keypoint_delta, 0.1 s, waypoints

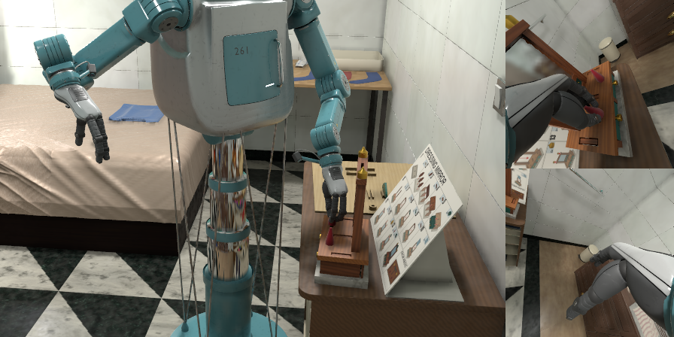R -349 437 1187, 0 100 1, 65 1 -76, 96, tips 15 -12 123, 21 106 124, 4 106 125. L 231 718 1432, 0 100 -1, -33 1 95, 12, tips 15 -32 125, 24 -59 126, 6 -59 125. Base. Camera 832, 1 38 93, 100 -1 0

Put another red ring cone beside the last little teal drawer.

R500500500500500499501501500t500500500i500500500 L500503501504499489496500512t502486496i499505498m500504498 B500500500
